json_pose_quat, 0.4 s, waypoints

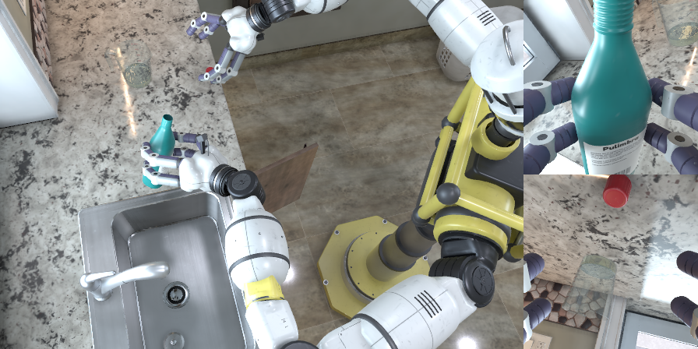R 987 -103 925, 63 31 -71, -63 74 -23, 150, tips 30 -88 235, 29 88 235, -29 87 235, -29 -88 235. L 913 311 974, 91 -18 -38, -34 -85 -40, 70, tips 30 49 234, 29 -46 233, -29 -49 233, -29 52 235. Camera 443 820 2199, 12 -42 -90, -91 -41 7
{"right": {"position": [0.987, -0.103, 0.925], "rotation": [0.382, -0.359, 0.851, 0.023], "gripper": 0.150, "thumb": [0.030, -0.088, 0.235], "index": [0.029, 0.088, 0.235], "middle": [-0.029, 0.087, 0.235], "ring": [-0.029, -0.088, 0.235]}, "left": {"position": [0.913, 0.311, 0.974], "rotation": [0.069, -0.788, 0.262, -0.553], "gripper": 0.070, "thumb": [0.030, 0.049, 0.234], "index": [0.029, -0.046, 0.233], "middle": [-0.029, -0.049, 0.233], "ring": [-0.029, 0.052, 0.235]}}

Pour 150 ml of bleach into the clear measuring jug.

{"right": {"position": [1.006, -0.078, 0.929], "rotation": [0.458, -0.251, 0.852, 0.040]}, "left": {"position": [0.829, 0.360, 0.971], "rotation": [-0.026, -0.805, 0.209, -0.554], "gripper": 0.055, "thumb": [0.030, 0.020, 0.227], "index": [0.029, -0.010, 0.222], "middle": [-0.029, -0.009, 0.222], "ring": [-0.029, 0.010, 0.223]}}
